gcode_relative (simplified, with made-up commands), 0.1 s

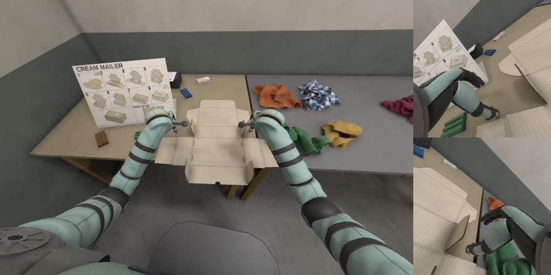R 614 -102 73, 20 11 -97, 97 -14 19, 61, tips 13 5 105, 18 77 105, 3 79 105. L 564 255 67, 21 -5 -98, -88 -44 -16, 61, tips 13 -2 105, 18 -73 105, 3 -78 105. Base. Head 10 44. Camera 155 15 552, 59 12 -80, 17 -98 -3

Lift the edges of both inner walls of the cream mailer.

T1 G91 G1 X-13.2 Y-10.0 Z-1.1 A0.3 B1.4 C-1.4 S39.0
T1 M100 (thumb) -0.1 4.8 0.0
T1 M100 (index) 0.0 -3.6 -0.1
T1 M100 (middle) 0.0 -3.3 0.3
T2 G91 G1 X-17.6 Y10.4 Z-2.4 A-0.5 B0.3 C1.6 S39.7
T2 M100 (thumb) 0.0 -4.7 0.0
T2 M100 (index) 0.0 2.8 0.0
T2 M100 (middle) 0.0 4.0 0.0
